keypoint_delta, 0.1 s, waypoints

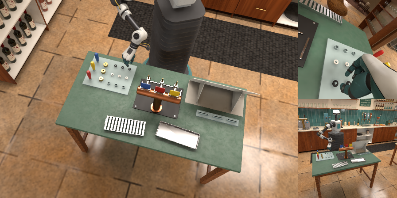R -51 1475 1032, -2 100 -3, -63 -4 -78, 10, tips 15 29 124, 15 65 125, 6 43 74, -10 40 66, -21 39 60. Base. Camera 1552, 5 89 45, 100 -6 0

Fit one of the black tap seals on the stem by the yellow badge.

R500500501503500504497500497t500497501i500504501m499500503r500500499l501500500 B500500500
